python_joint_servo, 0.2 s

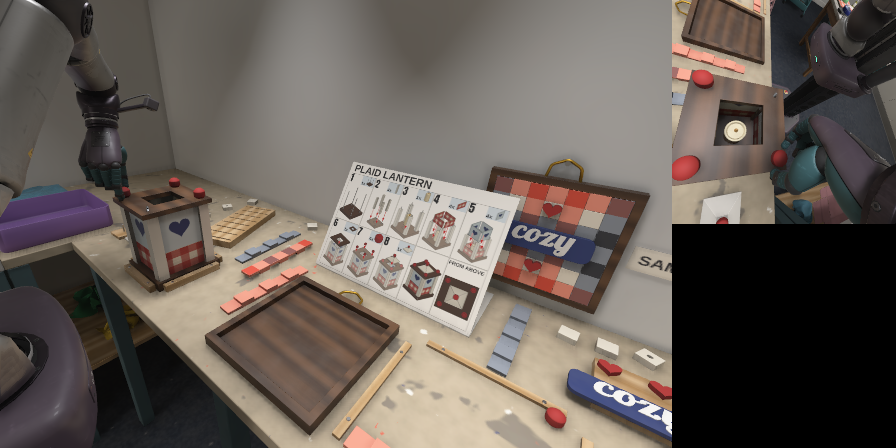R joints -45 45 28 66 -17 96 -171, 327 440 215, 12 23 -97, -44 -86 -26, 21, tips 15 22 124, 15 72 125, 6 43 74, -10 40 66, -22 39 60. Torso joints 675. Base. Camera 152 -400 466, 67 62 -41, 69 -72 4
arm.servo_j([-0.787, 0.779, 0.497, 1.145, -0.296, 1.679, -2.989])
arm.gripper.move(0.021)
arm.move_thumb(0.015, 0.022, 0.124)
arm.move_index(0.015, 0.072, 0.125)
arm.move_middle(0.006, 0.043, 0.074)
arm.move_ring(-0.010, 0.040, 0.066)
arm.move_little(-0.022, 0.039, 0.060)
torso.move(0.675)
base.move(0.000, 0.000, 0.000)

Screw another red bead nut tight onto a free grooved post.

arm.servo_j([-0.788, 0.783, 0.497, 1.144, -0.296, 1.675, -2.988])
arm.gripper.move(0.014)
arm.move_thumb(0.015, 0.027, 0.124)
arm.move_index(0.015, 0.068, 0.125)
arm.move_little(-0.021, 0.039, 0.059)
